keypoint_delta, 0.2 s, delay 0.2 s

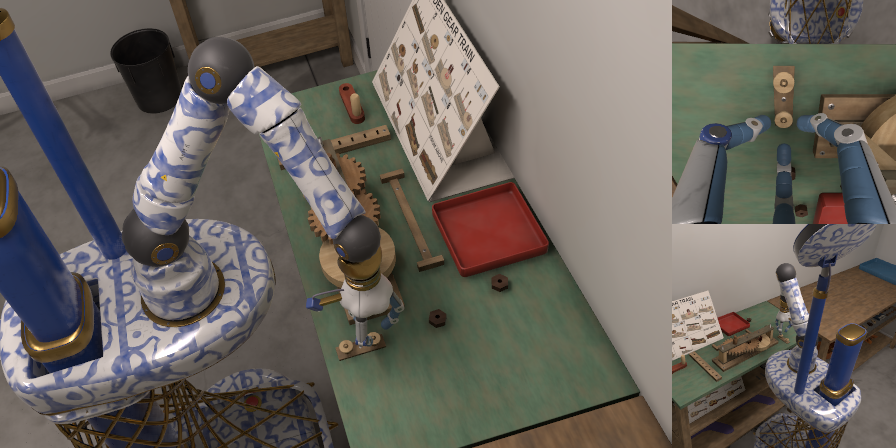R -93 1195 784, -1 100 0, 26 0 97, 35, tips 0 -26 147, 22 13 146, -22 13 147. Base. Camera 2092, -10 75 65, 99 13 0

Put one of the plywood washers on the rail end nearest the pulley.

R499516500501500496504500504t500499499i500501500m500500500 B500500500
